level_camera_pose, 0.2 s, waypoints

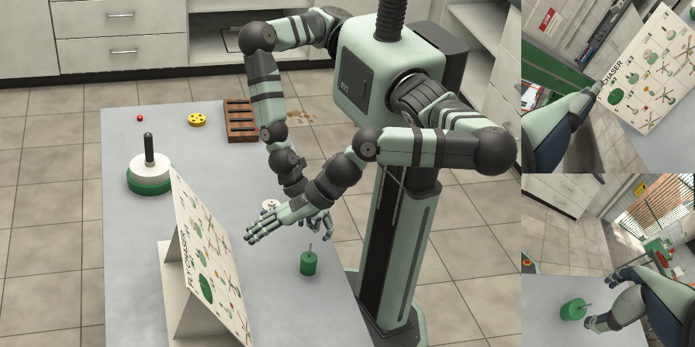R 179 1152 1264, 1 100 0, 80 -1 -60, 62, tips 12 2 104, 20 76 105, 5 77 105, -8 34 55. L 96 973 1043, 0 100 0, 98 0 18, 25, tips 47 -87 62, 23 -120 81, 4 -129 85, -15 -122 82. Base. Camera 1292, 2 61 79, 100 -4 0
R545788566501600500580499440062t500500500i500500500m500500500r500500500 L524743511500600500598500518025t500500500i500500500m500500500r500500500 B500500500

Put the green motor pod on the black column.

R545788564500600500581500442062 L524743511500600500598500518024m500500501r500501500
